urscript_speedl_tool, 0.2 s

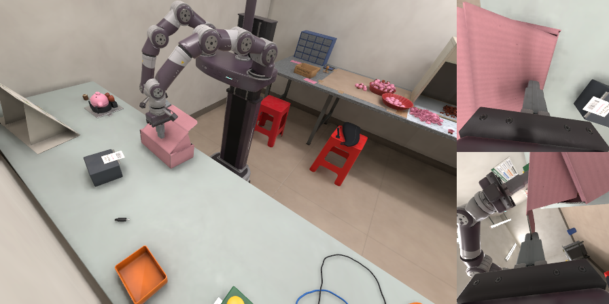R -242 563 958, 68 2 -73, 21 95 22, 2. L -241 614 780, 1 100 -1, -67 0 -75, 0. Base. Camera 739, 8 66 75, 99 -12 0

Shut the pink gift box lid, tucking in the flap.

speedl(in_tool([0.003, 0.037, 0.000, 0.11, 0.01, -0.69]), a=5) # right
rq_move(255) # right
speedl(in_tool([-0.002, 0.000, 0.006, 0.00, 0.00, 0.00]), a=5) # left
rq_move(255) # left
set_base([0.000, 0.000, 0.00])
